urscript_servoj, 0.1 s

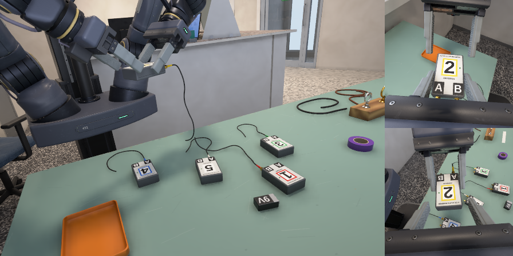R joints -5 36 7 76 25 73 82, 509 -15 294, -16 73 -67, 98 21 0, 74. L joints 0 24 8 98 32 49 88, 497 42 280, 16 -74 -65, -98 -21 0, 54. Torso joints 502. Camera 1022 -207 362, -76 52 -40, 59 80 -9
servoj([-0.0869, 0.6354, 0.1285, 1.3334, 0.4406, 1.2772, 1.4322]) # right
rq_move(82) # right
servoj([-0.0065, 0.4161, 0.1426, 1.7091, 0.5550, 0.8559, 1.5410]) # left
rq_move(129) # left
set_torso([0.502])

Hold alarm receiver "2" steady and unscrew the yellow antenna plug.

servoj([-0.0958, 0.6517, 0.1353, 1.3626, 0.4539, 1.2297, 1.4214]) # right
rq_move(152) # left
